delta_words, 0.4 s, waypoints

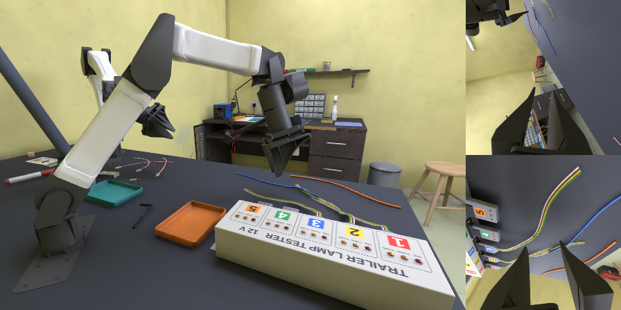R 102 200 514, 31 94 -15, -2 17 99, 49. L -199 136 683, 92 40 2, -39 89 25, 25. Camera 279, -1 30 96, 100 2 0

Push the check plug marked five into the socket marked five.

R right 22 down 24 away 46 tipaway 3 cw 22 tipright 11 L right 0
